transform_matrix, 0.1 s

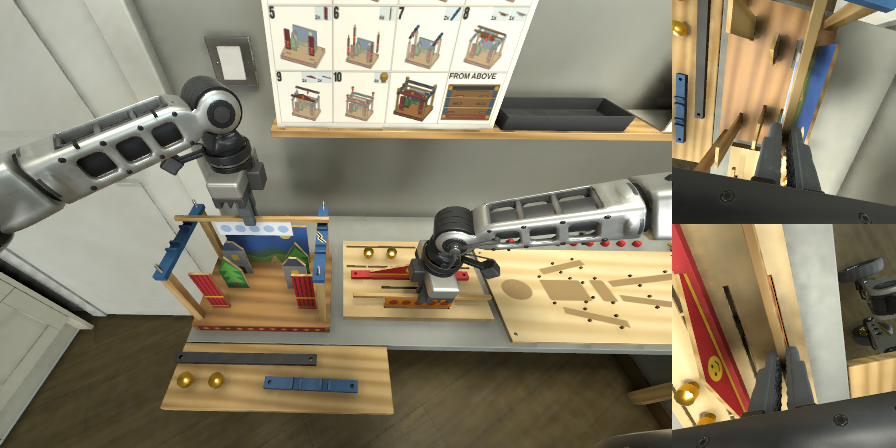R 364 -227 79, 0 0 -100, -99 14 0, 7. L 485 110 239, 0 0 -100, 99 -14 0, 7. Base. Head -7 47. Camera 119 -10 592, 68 -8 -73, -12 -99 0
right matrix: -0.139 -0.990 0.002 0.364 -0.990 0.139 -0.002 -0.227 0.002 -0.002 -1.000 0.079; gripper: 0.007
left matrix: 0.135 0.991 -0.002 0.485 0.991 -0.135 -0.004 0.110 -0.004 -0.001 -1.000 0.239; gripper: 0.007
base: 0.000 0.000 0.000
head: -0.121 0.821

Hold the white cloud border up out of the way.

right matrix: -0.139 -0.990 0.002 0.364 -0.990 0.139 -0.002 -0.227 0.002 -0.002 -1.000 0.078; gripper: 0.000
left matrix: 0.135 0.991 -0.001 0.485 0.991 -0.135 -0.004 0.110 -0.005 0.000 -1.000 0.239; gripper: 0.000
